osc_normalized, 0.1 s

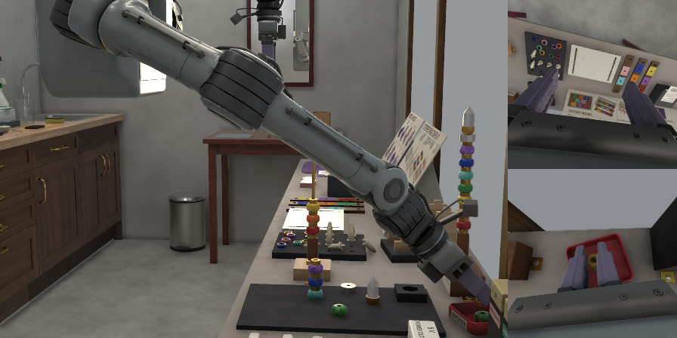R 705 -223 855, 71 8 -70, 11 -99 0, 17. L 296 446 1233, 0 0 -100, 0 100 0, 94. Base. Camera 409 -1334 1242, -9 98 -15, 100 9 0

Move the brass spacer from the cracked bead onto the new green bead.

[-0.060, -0.003, 0.046, 0.000, -0.001, 0.039, 1.00, 0.000, 0.000, 0.000, 0.000, 0.000, 0.000, -1.00, 0.000, 0.000, 0.000]
